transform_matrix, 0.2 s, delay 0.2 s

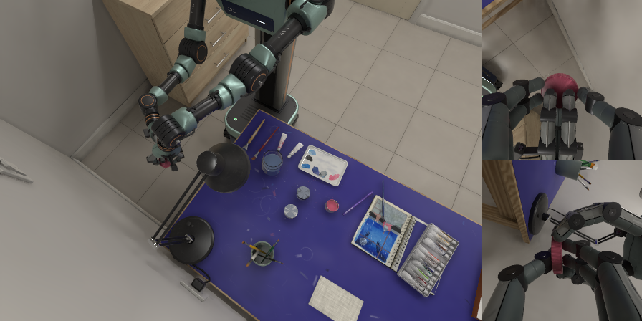R 724 24 132, 57 81 -12, -21 28 94, 0, tips 0 -10 145, 12 7 146, -12 7 146. L 729 31 138, 19 -32 -93, 79 -51 33, 42, tips 0 29 145, 12 -30 146, -12 -31 146. Camera 833 489 940, -29 -26 -92, -56 83 -6
right matrix: -0.792 -0.206 0.574 0.724 0.514 0.283 0.810 0.024 -0.330 0.937 -0.118 0.132; gripper: 0.000; thumb: 0.000 -0.010 0.145; index: 0.012 0.007 0.146; middle: -0.012 0.007 0.146
left matrix: 0.584 0.790 0.187 0.729 0.797 -0.514 -0.317 0.031 -0.154 0.334 -0.930 0.138; gripper: 0.042; thumb: 0.000 0.029 0.145; index: 0.012 -0.030 0.146; middle: -0.012 -0.031 0.146

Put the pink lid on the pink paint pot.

right matrix: -0.792 -0.207 0.574 0.724 0.514 0.282 0.810 0.024 -0.330 0.937 -0.117 0.132; gripper: 0.024; thumb: 0.000 -0.024 0.145; index: 0.012 0.022 0.146; middle: -0.012 0.022 0.146
left matrix: 0.584 0.790 0.188 0.729 0.797 -0.514 -0.317 0.031 -0.154 0.335 -0.930 0.138; gripper: 0.027; thumb: 0.000 0.016 0.142; index: 0.012 -0.019 0.144; middle: -0.012 -0.020 0.144
